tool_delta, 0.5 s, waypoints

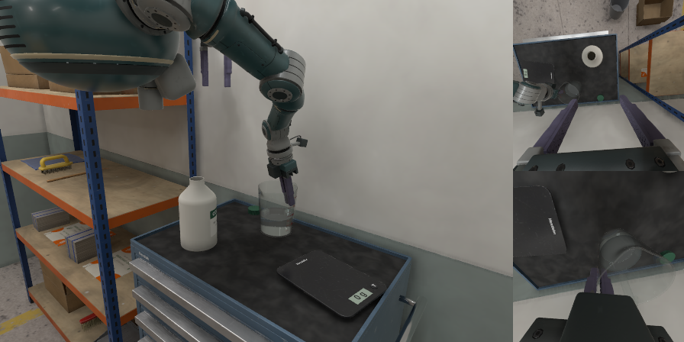R 103 339 866, 23 95 22, -53 -7 85, 5. L -117 15 956, 0 100 0, -77 0 63, 80. Camera 482, 1 28 96, 100 -2 0

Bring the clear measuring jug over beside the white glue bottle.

R495502488499500501495 L500500500
